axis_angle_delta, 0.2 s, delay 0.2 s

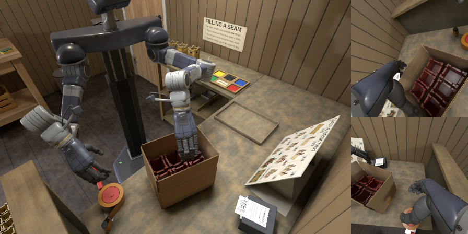R 570 -212 293, -15 49 -86, 99 5 -14, 69, tips 15 7 124, 21 88 125, 4 94 125, -12 95 122, -28 104 103. L 611 78 282, -11 16 -98, -92 37 17, 96, tips 15 28 114, 21 -120 115, 4 -120 116, -13 -120 114, -28 -116 93. Base. Camera 1048 -147 862, -67 31 -67, 44 90 -3

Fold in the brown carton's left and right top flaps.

right position: -0.1 3.2 -0.6; rotation: 0.15 -0.14 -0.98 1.3; gripper: 5.4; thumb: 0.0 0.8 0.0; index: 0.0 -0.8 0.0; middle: 0.0 -0.8 0.0; ring: 0.0 -0.8 0.0; little: 0.0 0.1 -0.1
left position: 0.3 3.6 -0.5; rotation: -0.10 0.30 -0.95 22.4; thumb: 0.0 -1.5 0.7; index: 0.0 0.9 0.4; middle: 0.0 0.6 0.2; ring: 0.0 0.0 0.0; little: 0.0 0.0 0.0
base: 0.0 0.0 0.0
